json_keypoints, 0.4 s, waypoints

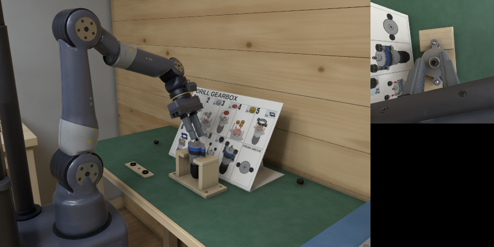R 427 -67 171, 9 -49 -87, -98 -18 0, 24. Base. Camera -193 -830 492, 58 77 -28, 80 -60 -1
{"arm": {"points": [416.9, -8.3, 275.2, 449.2, -62.8, 170.9, 405.7, -70.9, 171.1]}, "base": [0.0, 0.0, 0.000]}

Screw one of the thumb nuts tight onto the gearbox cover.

{"arm": {"points": [420.7, 30.5, 298.6, 466.0, -8.3, 190.9, 414.7, -28.8, 190.9]}}
